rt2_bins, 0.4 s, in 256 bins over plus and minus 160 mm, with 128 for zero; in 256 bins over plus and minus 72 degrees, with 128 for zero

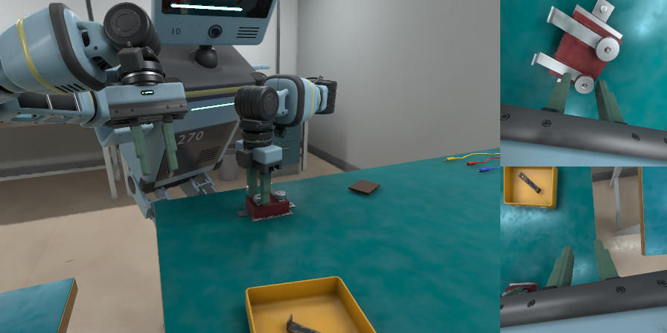R 504 -353 199, 39 -13 -91, -31 -95 0, 30. L 472 -107 56, 0 1 -100, 99 -15 0, 36. Base. Camera 913 -550 348, -68 65 -34, 69 72 -2

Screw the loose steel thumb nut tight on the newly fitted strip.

0 128 128 128 128 128 128 186 128 128 128 128 128 123 216 128 128 128
